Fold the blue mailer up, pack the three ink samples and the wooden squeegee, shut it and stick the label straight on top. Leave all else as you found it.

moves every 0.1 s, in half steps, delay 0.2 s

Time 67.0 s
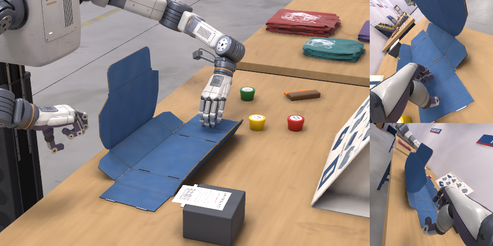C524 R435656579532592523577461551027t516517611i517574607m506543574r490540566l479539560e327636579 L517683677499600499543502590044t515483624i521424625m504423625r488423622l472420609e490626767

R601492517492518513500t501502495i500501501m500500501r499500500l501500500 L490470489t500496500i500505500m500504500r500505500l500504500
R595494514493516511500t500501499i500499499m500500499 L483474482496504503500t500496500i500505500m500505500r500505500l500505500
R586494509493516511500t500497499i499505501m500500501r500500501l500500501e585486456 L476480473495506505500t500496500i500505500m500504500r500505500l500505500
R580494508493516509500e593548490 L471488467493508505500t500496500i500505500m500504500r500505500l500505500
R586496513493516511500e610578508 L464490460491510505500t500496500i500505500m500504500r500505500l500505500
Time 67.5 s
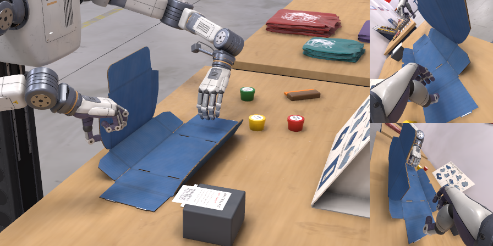C524 R457654582523597513587474542025t516518607i517574607m506543574r490540566l479539559e346624561 L514677673497600496546505589032t515477624i521431625m504430625r488430622l472427609e491625766

R604500521494520513500e635568512 L452492446487512508500t500496500i500505500m500504500r500505500l501505500
R617504531490524517500e655550516 L443494435485514510500t500496500i500505500m500504500r500505500l501506500
R619514543488528520500e661538525 L440498431485516510500t500495500i500505500m500505500r500505500l500506500
R616522553487530524500e661530539 L438496432485516510500t500495500i500505500m500505500r500505500l500505500
R611530560485532524500 L440496431485514510500t500495500i500505500m500505500r500505500l500505500
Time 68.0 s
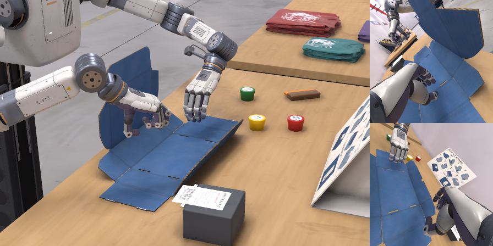C524 R483655588511599503596489526028t516517606i516576608m506543574r490540566l478539560e380639565 L501675659490599486555517582018t515471624i521439625m504436625r488438622l473436609e491629758

R607534562485532524500 L443500435485514510500t500495500i500505500m500505500r500506500l500506500
R601538561485532524500 L450512446487512508500t500495500i500506500m500505500r500506500l500506500
R590544553487528522500 L464526460491508505500t500495500i500506500m500505500r500506500l500506500
R568552539490520515500 L481538478494504503500t500495500m500505500l500505500
R542560525495512509500 L491544491498502502500t500495500m500505500e492516487
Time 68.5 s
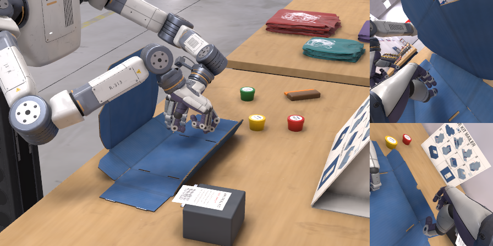C524 R508663602489599491599511500028t516517606i516576608m506543574r490540566l478539560e416641581 L488676644481595477562530573003t515464625i521447626m504444625r488447622l472444610e489636747

R520564512499506504500 L496536497t500495500
R504560501 L500530498t500493497i499505498m500502499
R498544500 L500530500t502481492i498511495m501505497
R490526503 L500534500t503474487i498515493m501507496
R475506511500498498500 L500534500t503483493i499511495m500504498
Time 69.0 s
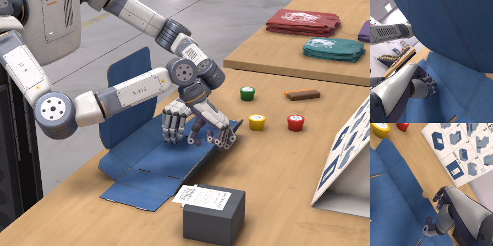C524 R514676605484598490599516494028t516517606i516576608m506543574r490540566l478539560e421644587 L487686642480595477562531572000t514458624i521449626m504450624r488449622l472448609e487640745

R461494513501496496500 L498538500t503480490i501515493m500505497
R456492506507490493500 L496538499t505471483i501522490m500509496
R457498498513484490500
R459502493515482490500
R459504495515480490500 Lt506476485m502507497
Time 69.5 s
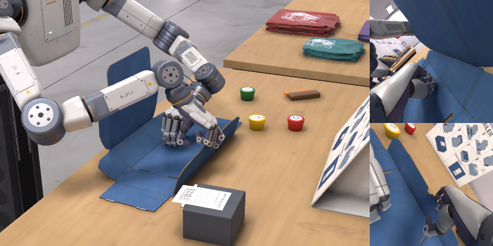C524 R505676608490599492599511501028t516517606i516577608m506543574r490540566l478539560e411647583 L487687642479595475562532572000t513449620i522451625m502452623r488449622l472448609e486641744

R459508495515478492500i500498499 L502536502
R457514494513474492500 Li497518491
R459520491511468494500 Lt506476486
R463524493509466495500
R473526494508468497500i500497500 Lt505481489i498515493m502506498
